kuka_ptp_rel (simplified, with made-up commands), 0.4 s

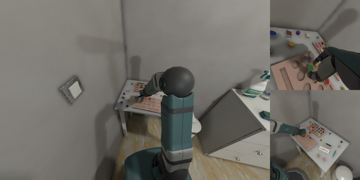R joints 0 22 122 -1 0, 575 11 40, 0 0 -100, 100 -1 0, 16, tips 15 25 124, 15 69 125, 6 43 72. Torso joints 530. Base. Camera 22 160 687, 72 -11 -68, -15 -99 0

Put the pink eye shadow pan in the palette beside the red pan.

PTP_REL {A1 5.91, A2 -0.49, A3 -1.72, A4 2.31, A5 -1.94}
GRIP(20.9)
SET_thumb({thumb_x -0.1, thumb_y -1.9, thumb_z 0.0})
SET_index({index_x 0.0, index_y 1.6, index_z 0.0})
